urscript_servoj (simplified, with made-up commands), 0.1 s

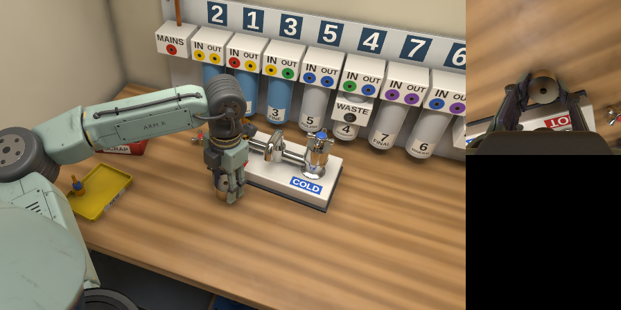R joints -59 101 77 114 -106 -97 148, 659 -2 27, 0 0 -100, 44 90 0, 49. Torso joints 584. Camera 154 -194 689, 65 23 -72, 34 -94 1
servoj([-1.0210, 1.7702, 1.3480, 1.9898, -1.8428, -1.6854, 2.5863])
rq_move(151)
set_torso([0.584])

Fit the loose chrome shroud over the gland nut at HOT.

servoj([-1.0197, 1.7780, 1.3325, 1.9820, -1.8555, -1.6976, 2.5878])
rq_move(170)
